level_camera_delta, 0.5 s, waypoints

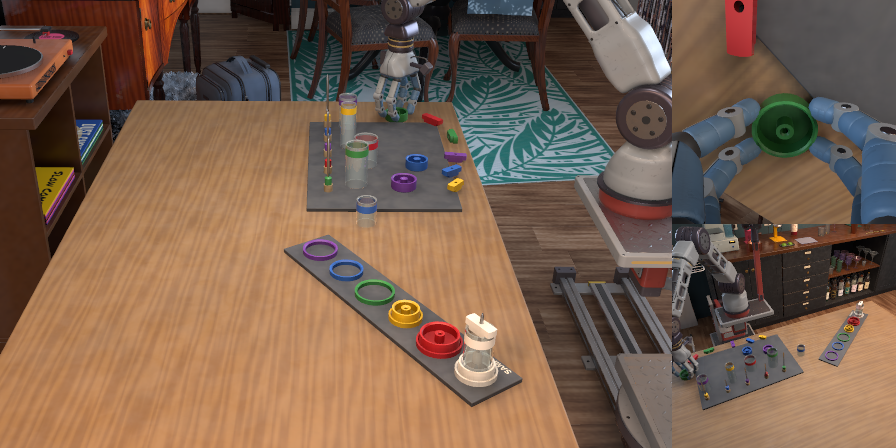R 154 746 1927, -1 100 1, -66 0 -75, 38, tips 19 -26 146, 18 28 147, -18 29 147, -18 -28 147. Base. Camera 772, 1 48 88, 100 -1 0

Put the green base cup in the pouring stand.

R494435447500500500483t500514496i500484495m500481495r500518495 B500500500
